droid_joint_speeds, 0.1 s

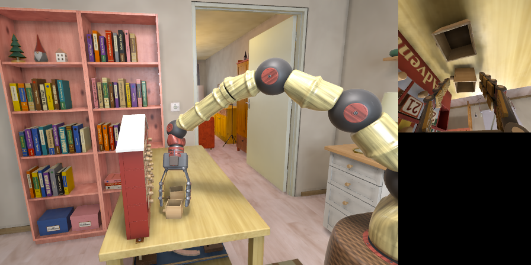R joints 41 41 13 69 25 72 -128, 607 -357 47, 11 45 -89, -97 25 1, 78. Torso joints 62. Base. Camera 650 369 448, -19 -96 -19, -98 20 -2

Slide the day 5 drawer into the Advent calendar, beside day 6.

[0.00, 0.00, 0.00, 0.00, 0.00, 0.00, 0.00, 0.68, 0.000, 0.000, 0.000, 0.00]
